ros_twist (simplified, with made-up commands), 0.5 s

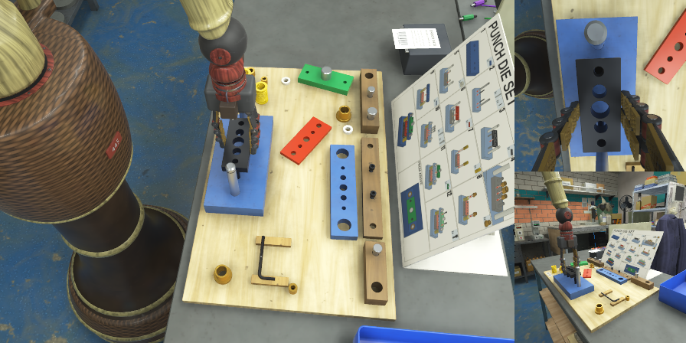R 464 83 976, 0 0 -100, 98 18 0, 55. Base. Camera 713 -472 1774, -19 51 -84, 96 28 -5

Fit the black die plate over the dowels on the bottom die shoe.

twist: {linear: {x: -0.001, y: 0.000, z: -0.019}, angular: {x: 0.00, y: 0.00, z: 0.00}}
gripper: {position: 0.044}
cmd_vel: {linear: {x: 0.000, y: 0.000}, angular: {z: 0.000}}
